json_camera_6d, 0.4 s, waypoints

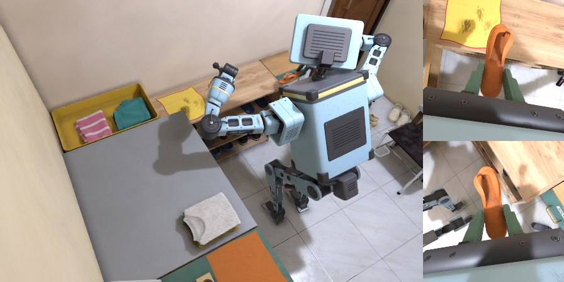R 532 -416 1988, -48 57 67, -14 -80 59, 35. L 40 -290 1803, -23 23 95, 89 -34 30, 35. Base. Camera 1754, 4 -60 -80
{"right": {"position": [0.532, -0.416, 1.988], "rotation": [-0.869, -0.187, -0.458, -0.138, -0.798, 0.587], "gripper": 0.035}, "left": {"position": [0.040, -0.290, 1.803], "rotation": [-0.389, -0.912, 0.128, 0.892, -0.339, 0.298], "gripper": 0.035}, "base": [0.000, 0.000, 0.000]}

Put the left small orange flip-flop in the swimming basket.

{"right": {"position": [0.532, -0.416, 1.987], "rotation": [-0.869, -0.187, -0.458, -0.138, -0.798, 0.586], "gripper": 0.026}, "left": {"position": [0.007, -0.294, 1.770], "rotation": [-0.385, -0.914, 0.129, 0.894, -0.335, 0.296], "gripper": 0.026}, "base": [0.000, 0.000, 0.000]}
